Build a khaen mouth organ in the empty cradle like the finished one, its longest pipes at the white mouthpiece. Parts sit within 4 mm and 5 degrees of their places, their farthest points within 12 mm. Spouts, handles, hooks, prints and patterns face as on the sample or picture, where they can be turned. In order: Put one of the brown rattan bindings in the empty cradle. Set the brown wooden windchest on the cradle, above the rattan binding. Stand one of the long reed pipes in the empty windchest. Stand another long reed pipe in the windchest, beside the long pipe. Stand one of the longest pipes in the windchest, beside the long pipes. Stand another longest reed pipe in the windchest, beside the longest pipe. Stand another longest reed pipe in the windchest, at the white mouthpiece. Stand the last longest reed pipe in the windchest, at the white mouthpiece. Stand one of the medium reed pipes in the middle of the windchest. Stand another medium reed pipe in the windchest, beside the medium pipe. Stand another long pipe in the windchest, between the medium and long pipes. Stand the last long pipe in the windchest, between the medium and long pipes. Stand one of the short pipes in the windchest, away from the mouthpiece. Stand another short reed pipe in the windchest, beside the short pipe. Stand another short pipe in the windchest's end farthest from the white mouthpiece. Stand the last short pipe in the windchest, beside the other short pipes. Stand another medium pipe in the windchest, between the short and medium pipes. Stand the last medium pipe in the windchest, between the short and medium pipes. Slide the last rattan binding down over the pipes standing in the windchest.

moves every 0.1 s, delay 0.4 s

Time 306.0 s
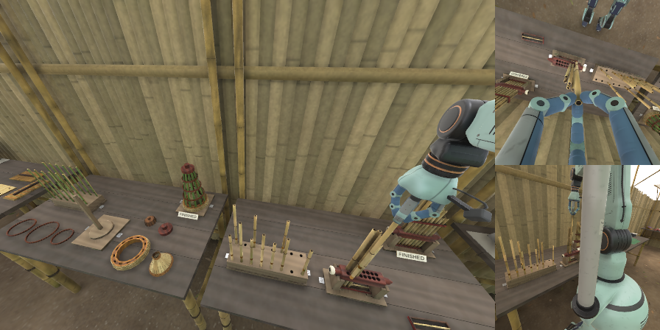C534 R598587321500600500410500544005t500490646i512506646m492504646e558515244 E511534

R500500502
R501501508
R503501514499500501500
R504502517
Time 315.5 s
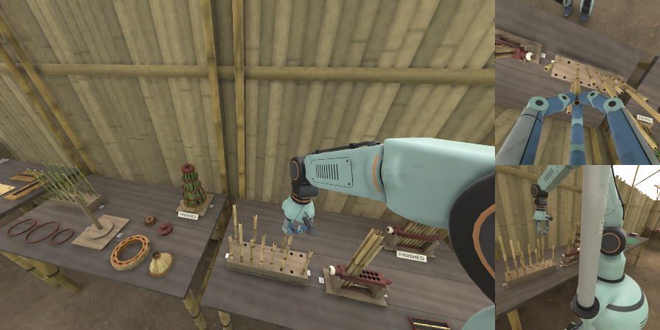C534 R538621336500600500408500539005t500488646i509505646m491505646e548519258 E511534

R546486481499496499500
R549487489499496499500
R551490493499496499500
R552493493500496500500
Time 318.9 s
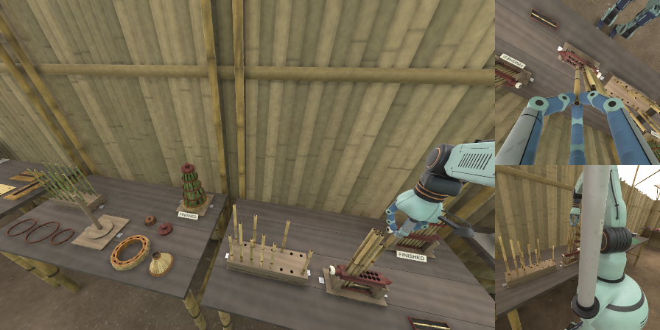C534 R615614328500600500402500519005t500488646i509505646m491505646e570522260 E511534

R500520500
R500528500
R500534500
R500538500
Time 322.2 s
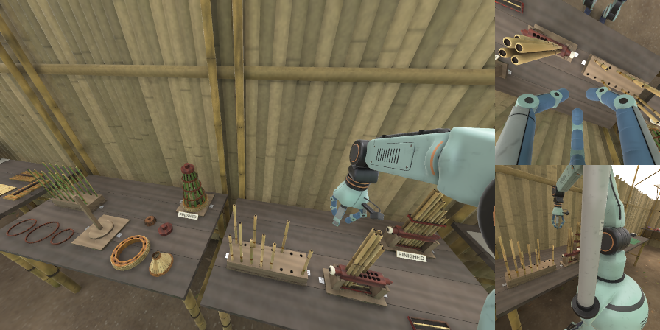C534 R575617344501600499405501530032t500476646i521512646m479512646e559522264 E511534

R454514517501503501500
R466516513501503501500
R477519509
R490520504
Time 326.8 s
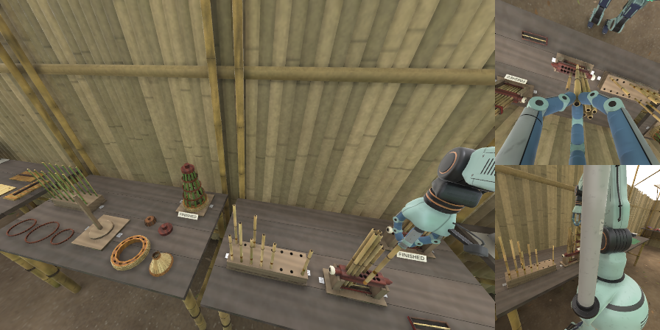C534 R612610317499600500408499539006t500488646i509505646m491505646e565518251 E511534

hold
hold
hold
R501500507500500499500t500517490i479487485m521487485
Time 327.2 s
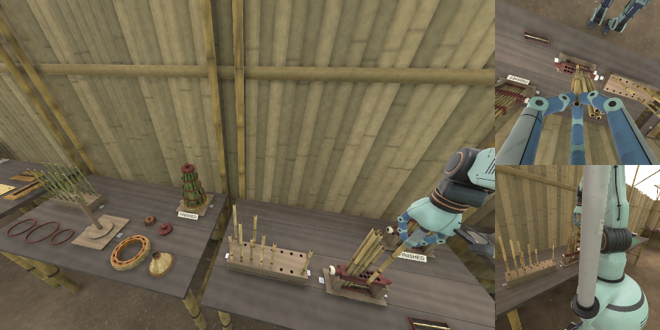C534 R613610318499600500408499540006t500488646i509505646m491505646e566518251 E511534

R502500514
R502501515
R501503512500500499500
R501505507
R500507502
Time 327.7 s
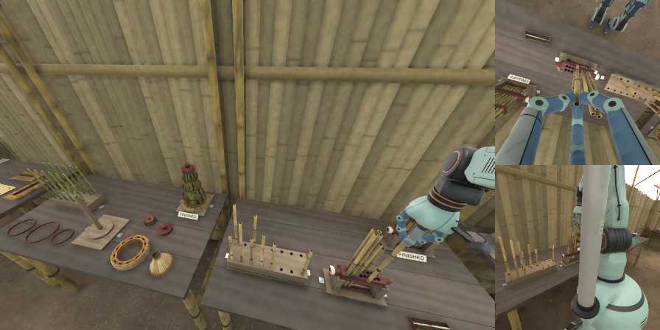C534 R614610321500600500408500540006t500488646i509505646m491505646e567519253 E511534

R500508500
R500508500
R500505500
hold
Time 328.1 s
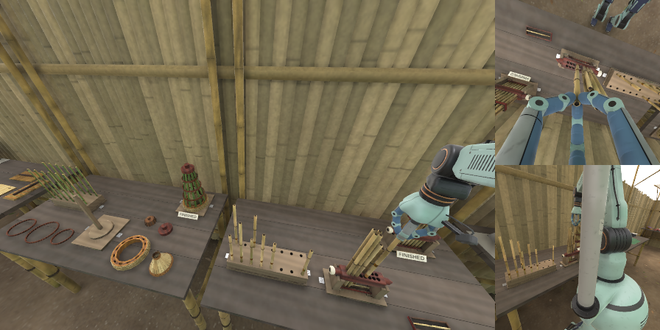C534 R614612324501600500408501540006t500488646i509505646m490505646e568520256 E511534

hold
R500511500
R500522500
R500532500
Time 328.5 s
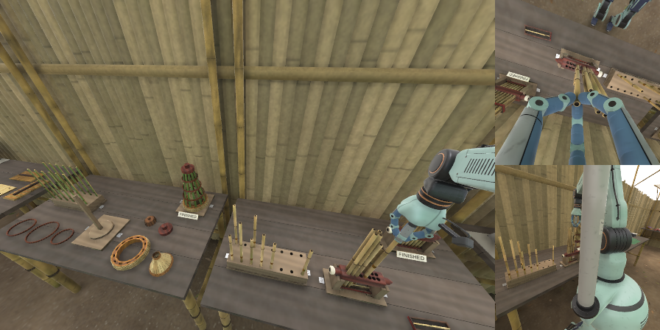C534 R614614324501600500408501540006t500488646i509505646m490505646e568520256 E511534

R500537500
R500535500
R500530500
R500523500
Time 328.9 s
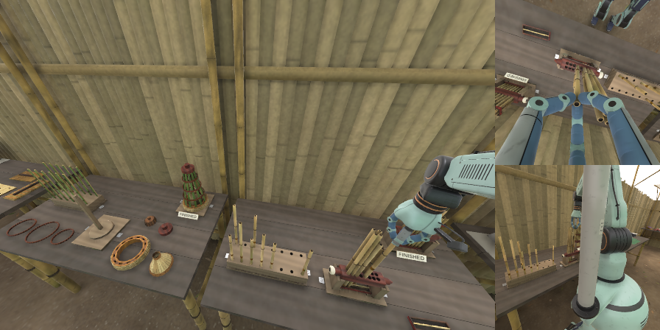C534 R614622324501600500408501540005t500488645i509505646m490505646e570522259 E511534

R500516500
R500509500
hold
hold
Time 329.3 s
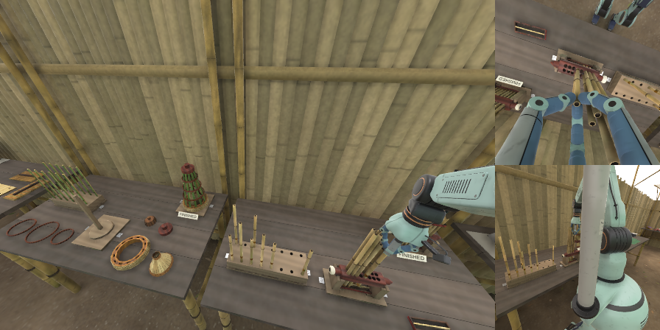C534 R614633324501600500408501540005t500488645i509505646m490505646e572524262 E511534

hold
R500500500t500509495i489494493m511493493
R500499500t500499500i499500500m501500500
Rt500498500i502501500m498501500
R500498500t500498500
R500494500
R500490500
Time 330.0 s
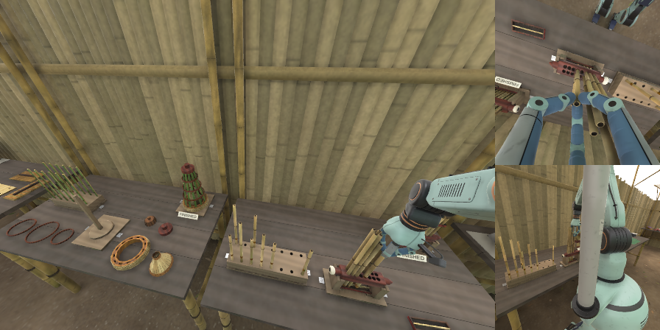C534 R614636324501600500408501540006t500488646i509505646m490505646e573525264 E511534

R500489500
R500491500i502501500m499501500
R500495500m498501500
Rt500499501i502502501m498501501
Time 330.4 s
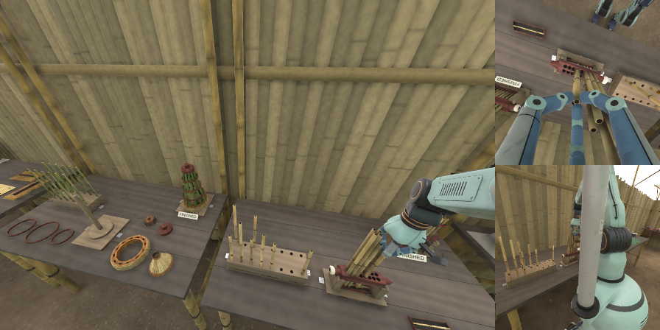C534 R614633324501600500408501540011t500485646i511506646m488506646e572524263 E511534

hold
Ri501501501
Rt500505500i496498500m504498500
R500501500i496497500m505498500
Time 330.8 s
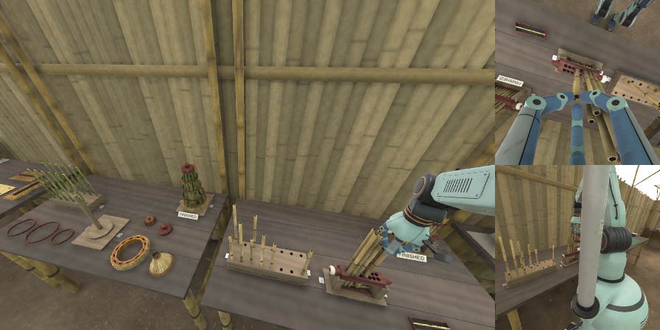C534 R614631324501600500408501540015t500484647i513508647m486507647e571524262 E511534

R500502500t500505500i495497500m505498500
Rt500505500i495497500m505497500
R500501500t500505500i495497500m505497500
R500504500t500505500i495497500m505497500
R500508500t500504498i495497497m505497497
R500510500t500505497i493496496m507496496
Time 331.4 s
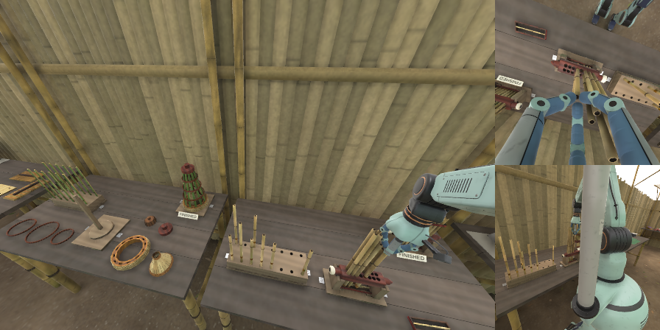C534 R614631324501600500408501540005t500490647i509505647m491506647e572524262 E511534

R500512500t500507496i491494494m509494494
R500512500
R500511499i491495495
Rm509495495
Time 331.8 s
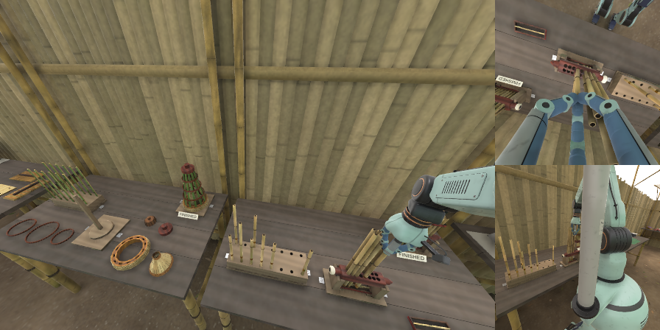C534 R614633324501600500408501540000t500493647i507504648m493504648e572524263 E511534

hold
hold
R500494500m508495495
R500483500t500501498i497498497m503498497
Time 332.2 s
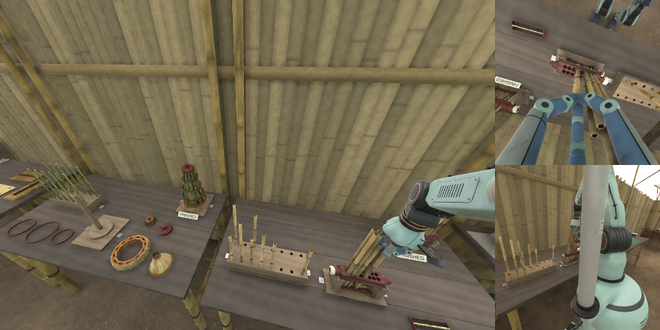C534 R614637324501600500408501540000t500493647i506504647m494504647e573525264 E511534

R500467500t500491500i507504499m493504499
R499456500t500486500i514508500m487508500
R494452501t500485501m487508501
R487457502
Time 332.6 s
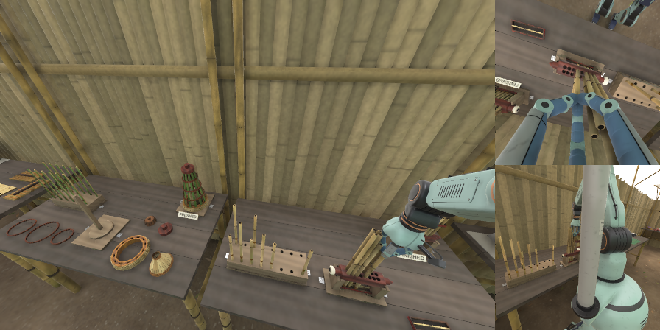C534 R614636324501600500408501540000t500493647i506504647m494504647e573525264 E511534

R475469505499498500500
R463482507i502501500m498501500
R455495509500498501500
R450502509500497501500
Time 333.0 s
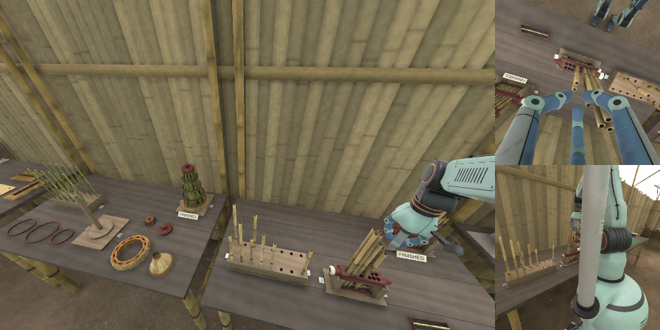C534 R612616324501600500408501540026t500478647i518510647m482511647e567520256 E511534

R448506509500497501500
R449506509500497501500
R449506509500497501500
R449507509500498501500
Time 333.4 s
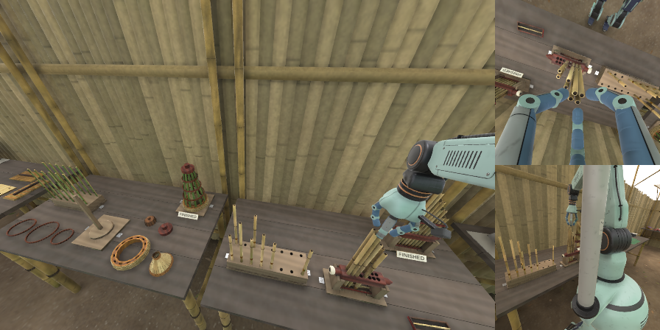C534 R596610327501600500407501537032t500476647i521512647m479512647e560518253 E511534

R448507510500498501500
R449507509500497501500
R448507509500497501500
R448506509500498501500
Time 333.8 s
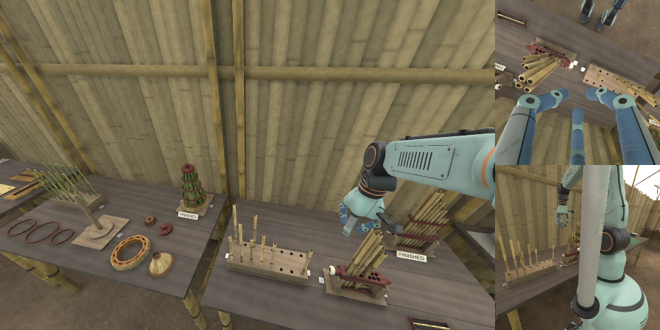C534 R573612331501600500405501533032t500476647i521512647m479512647e555517253 E511534

R449506510500498501500
R449506510501497501500
R449506509501497501500
R448506509500497501500
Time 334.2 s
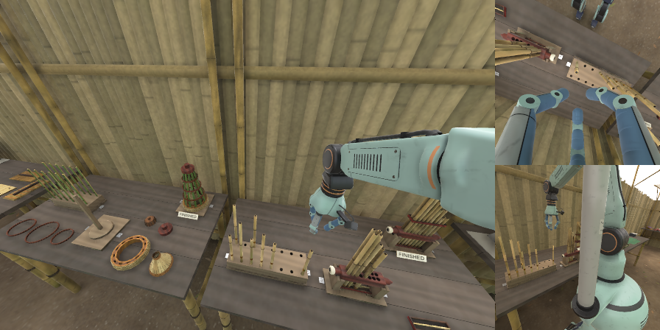C534 R553615335501600500404501529032t500476647i521512647m479512647e551518255 E511534

R449507510
R448507510500498501500
R449506509500497501500
R449506509500497501500
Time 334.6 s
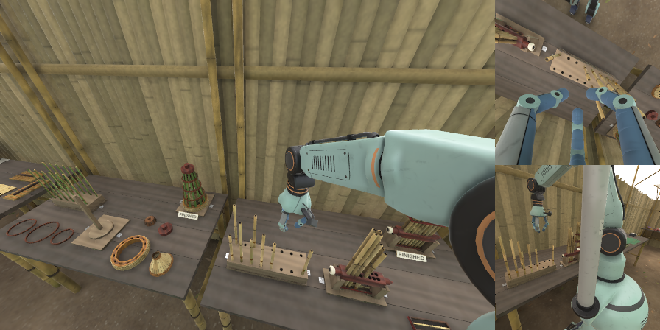C534 R531618339501600500403501526032t500476647i521512647m479512647e545520261 E511534

R455506508501498501500
R464505507501498501500
R478505504
R489506502
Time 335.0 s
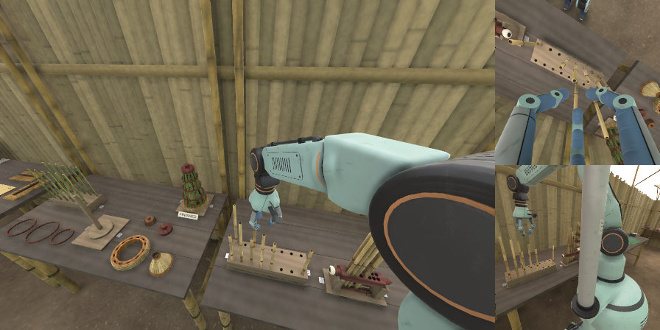C534 R508621343501600500402501522032t500476647i521512647m479512647e537525268 E511534

R497504501
hold
hold
hold
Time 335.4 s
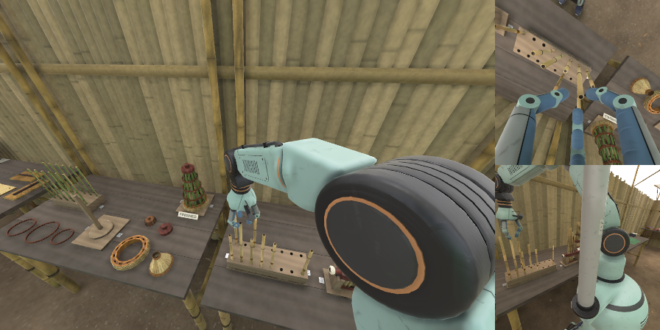C534 R492623346500600500402500519032t500476647i521512647m479512647e529530274 E511534

hold
R500505500t500506500i495497500m505497500
R499510500
R499512501t500506500i495497500m505497500
R500510501t500506500i495497500m505497500
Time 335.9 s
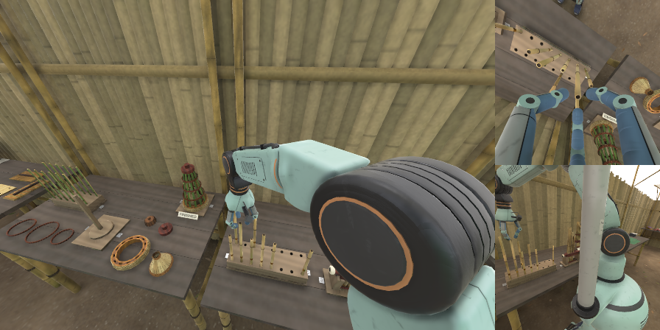C534 R491624347500600500402500519032t500476647i521512647m479512647e529530274 E511534

R501505500t500506500i495497500m505497500
Rt500506500i495497500m505497500
Rt500506499i495497499m505497499
Rt500506499i494497499m505497499
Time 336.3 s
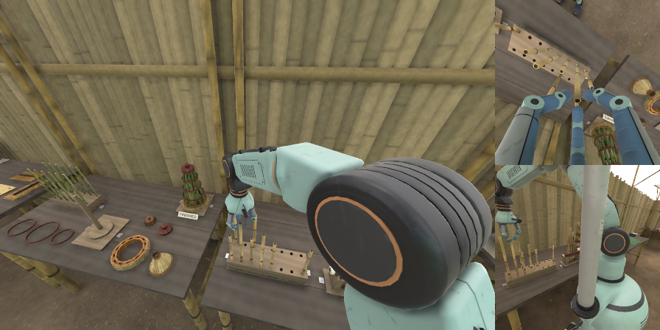C534 R491628347500600500402500519021t500482647i516509647m484510647e528531275 E511534

Rt500505498i494496497m506496497
R500499500t500511493i485491490m515491490
R500492500t500517489i477487483m523486483
R500482500t500519488i476486482m524486482
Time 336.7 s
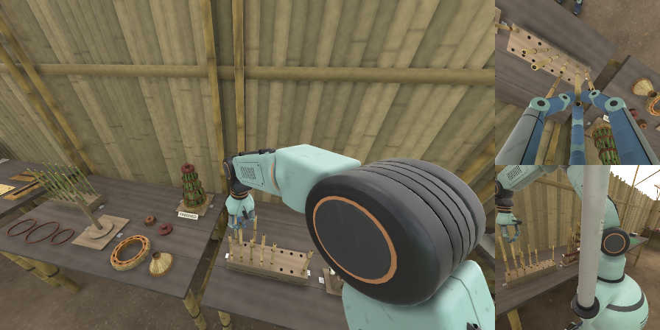C534 R491629347500600500402500519009t500489647i511507647m489507647e528532275 E511534

R500470500t500518489i477487483
R500463499
R501465496
R504472492499499500500
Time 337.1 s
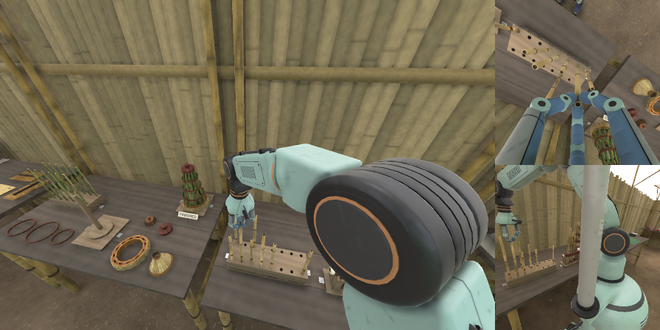C534 R491627347500600500402500519006t500490646i510506646m490506647e528531275 E511534

R510482482
R518490474500498499500
R530493475
R541494481500498500500
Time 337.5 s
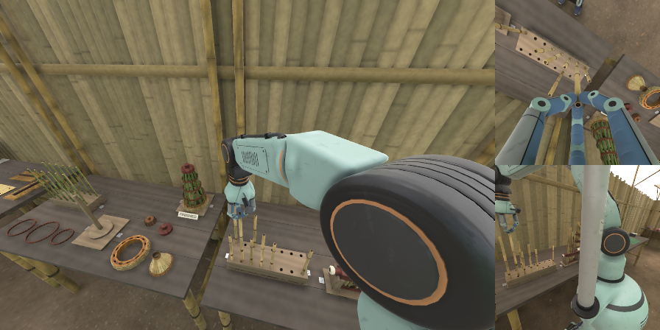C534 R492613346500600501402499520005t500490646i510505646m490506646e530528271 E511534

R548494487499497500500
R550493490499497500500
R551493490500498500500
R552493490500498499500
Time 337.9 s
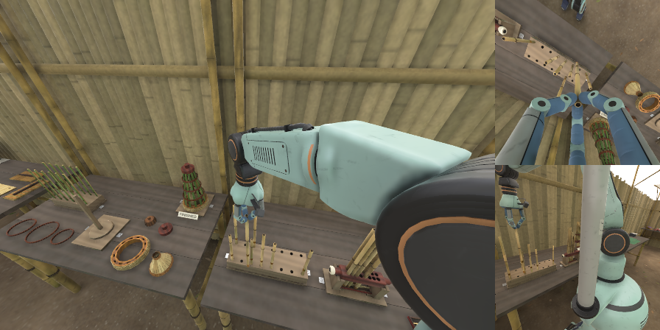C534 R500607337500600501401500517005t500490646i510505646m490506646e536521261 E511534

R551493490499498499500
R551493490499497499500
R550493491500497499500
R551492491500498499500
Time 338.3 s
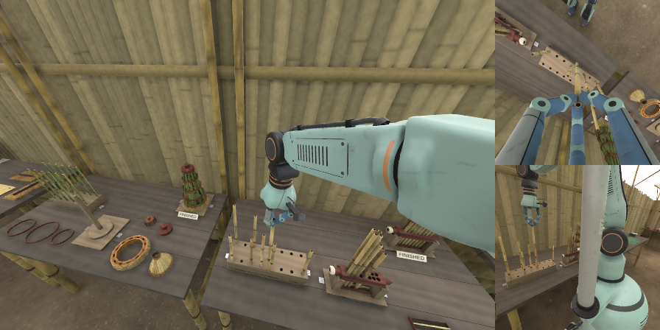C534 R524604331499600501401499513005t500490646i510505646m490506646e547516249 E511534

R551493491500498499500
R551493492500497499500
R552494492500497499500m524488483
R553496493500498499500
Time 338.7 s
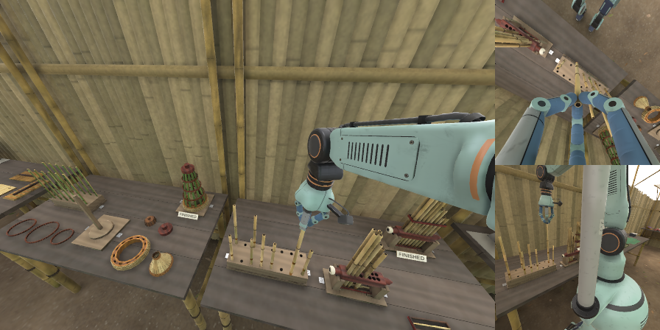C534 R544601327499600500400499509005t500490646i510505646m490506646e550514243 E511534

R552498494500498499500
R552500494500497499500
R553500493500497499500
R551500494500498499500
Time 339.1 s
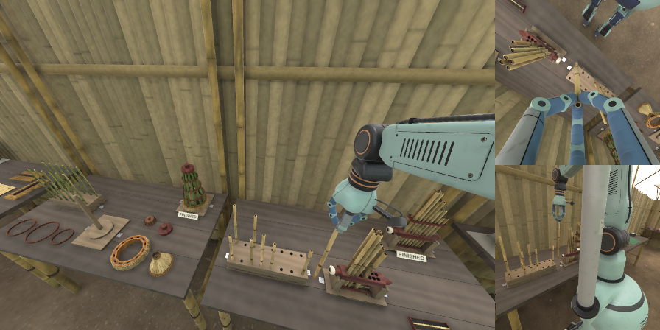C534 R569598323499600500400499505005t500490646i510505646m490506646e553513240 E511534

R548501496499498499500
R542501498499498499500
R531502500
R521502500500499499500
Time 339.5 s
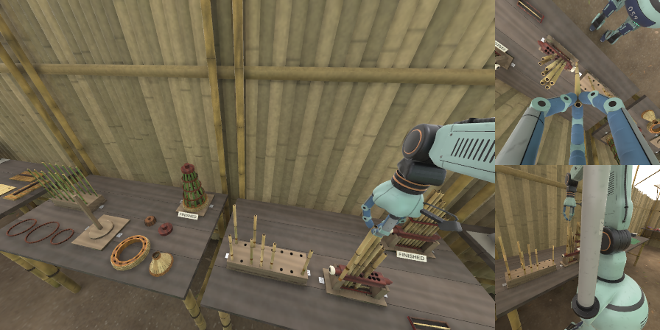C534 R589598320499600500400499502005t500491646i510505646m490506646e556514242 E511534

R510501500
hold
R500500501
hold
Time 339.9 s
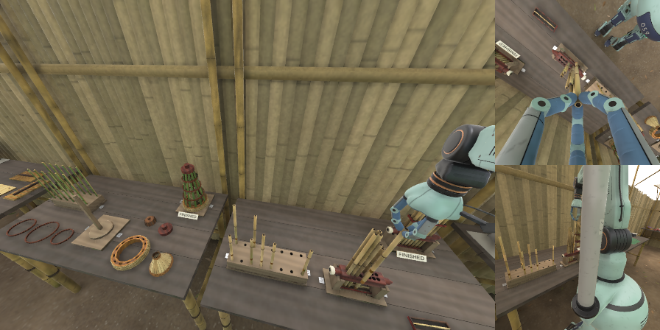C534 R607598318499600500400499499005t500491646i510505646m490506646e561516247 E511534

hold
hold
hold
R501500507
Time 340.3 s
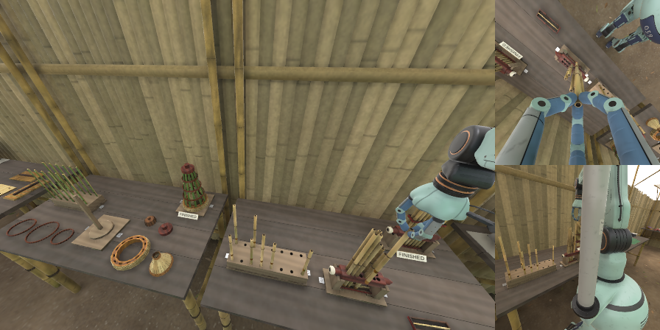C534 R610599318500600500400500498005t500491646i510505646m490506646e563516248 E511534

R503501514501500501500
R505501520501500502500
R505501521
R504502517500500501500
R502503511
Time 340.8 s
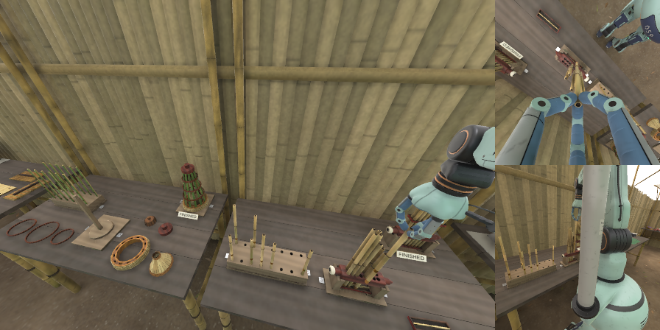C534 R610599321500600500400500498005t500491646i510505646m490506646e564517250 E511534

R501505504
R500507501
R500508500
R500508500t500517490i476488483m525488482
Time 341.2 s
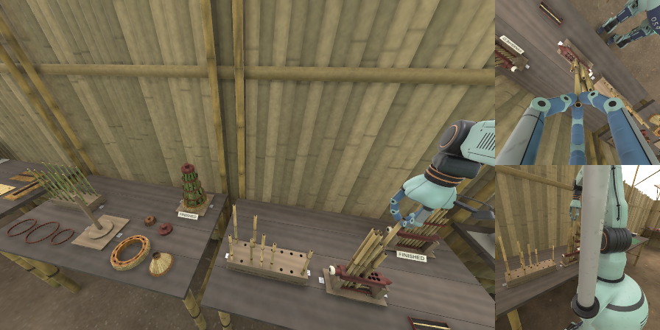C534 R612599328498600500400498498005t500491646i510505646m490506646e567520255 E511534

R500505500
hold
hold
R500512500
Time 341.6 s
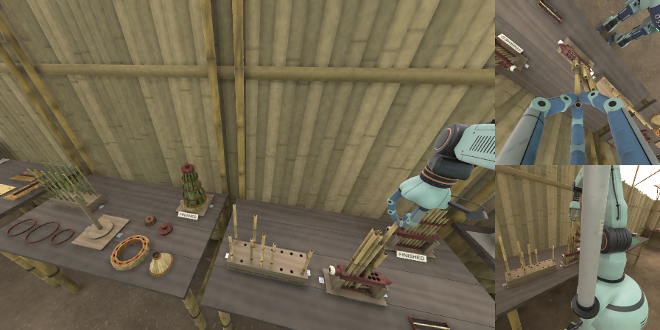C534 R612602329498600500400498498005t500491646i510505646m490506646e568520257 E511534

R500523500
R500532500
R500537500
R500536500
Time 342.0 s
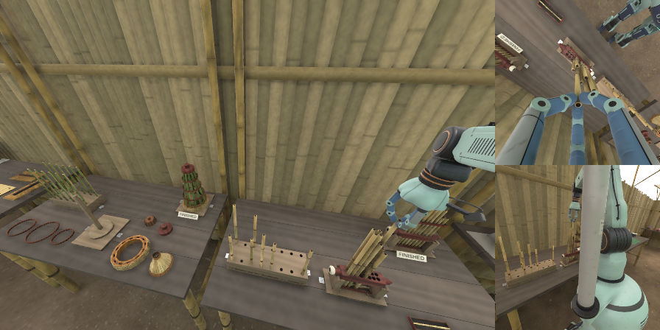C534 R612603329498600501400498498005t500491646i510506646m490506646e568521257 E511534

R500531500
R500524500
R500517500
hold
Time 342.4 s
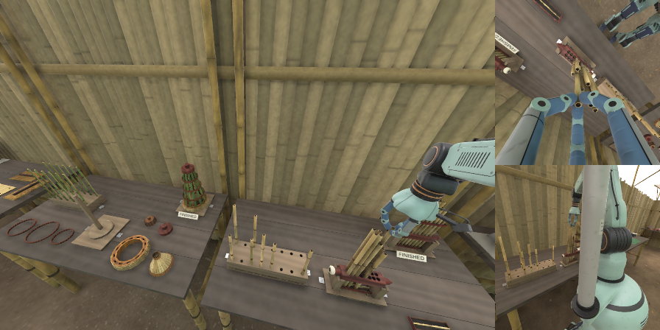C534 R612616329497600500400497498005t500491646i510506646m490506646e570523261 E511534

R500504499
hold
hold
R500500501t500513493i482490488m519491488
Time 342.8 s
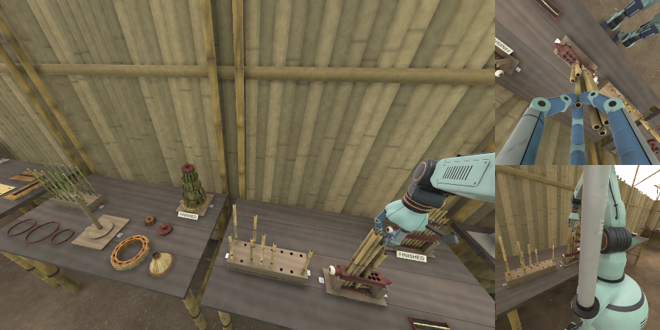C534 R612625329497600500400497498005t500491646i510506646m490506646e571524263 E511534

R500499501t500504498i493496497m507497497
Rt500499500i501500500m499500500
R500499500t500497500i502501500m498501500
R500495500t500497499i503502499m498502499
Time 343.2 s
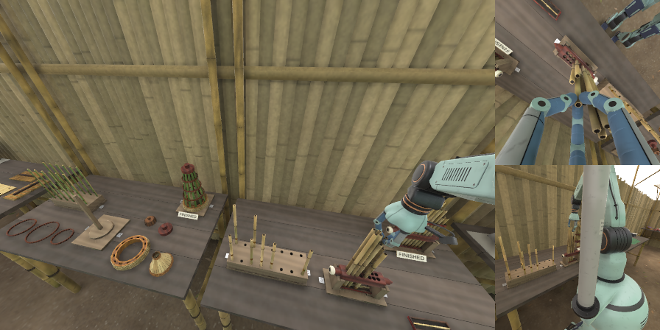C534 R612625329497600500400497498005t500491646i510506646m490506646e571524263 E511534

R500490500
R500488500t500499500i501501500
R500490499t500499500m499500500
R500494500t500498501
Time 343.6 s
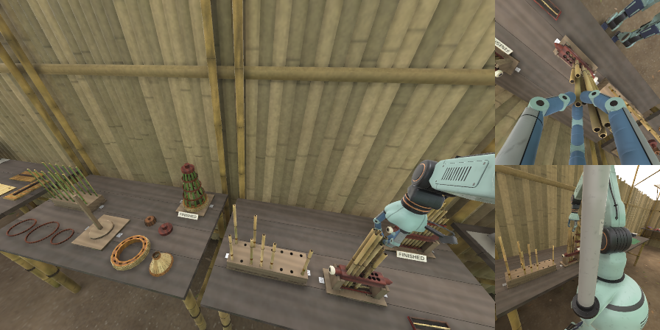C534 R612624329497600500400497498011t500488646i512507647m488507647e571524263 E511534

R500498500
hold
hold
R500502500t500504500i496497500m503498500
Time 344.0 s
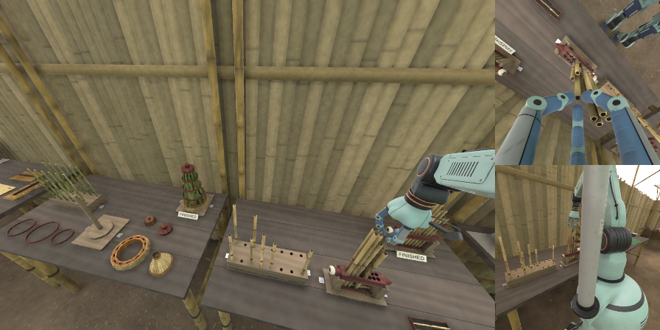C534 R612620329498600501400498498014t500486646i513508647m487508646e570523261 E511534

R500503500m503498501
Rt500505500i496497500m503498501
R500501500t500505500i495497500m504498500
R500504500t500504500i495497500m505497500
R500508500t500505500i495497500m505497500
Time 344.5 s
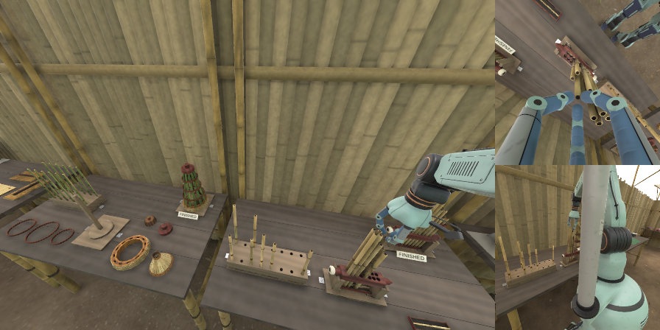C534 R612620329498600501400498498011t500487646i512507647m488507646e570523261 E511534

R500510500t500504500m505497500
R500511500t500504497i493497496m506497496
R500511500t500505496i491495494m507496494
R500510500t500508496i490494494m509495494
